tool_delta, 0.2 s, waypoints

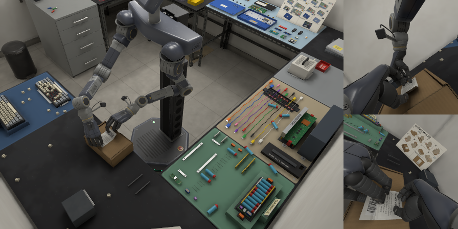R -363 1205 861, 7 100 1, 43 -2 -90, 20, tips 17 29 124, 21 66 125, 4 63 124, -12 66 122, -27 69 109. L -309 1186 921, -46 74 -48, 51 67 54, 26, tips 16 -24 125, 23 -65 125, 6 -66 125, -10 -41 65, -22 -40 58. Base. Camera 2075, 2 75 66, 100 -3 0

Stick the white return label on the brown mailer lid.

R498496512501500500503t494500500i500500500m500506503r500500500l500499500 L501509482500500500499t499498499i500500501m500499500r500501501l500500500 B500500500
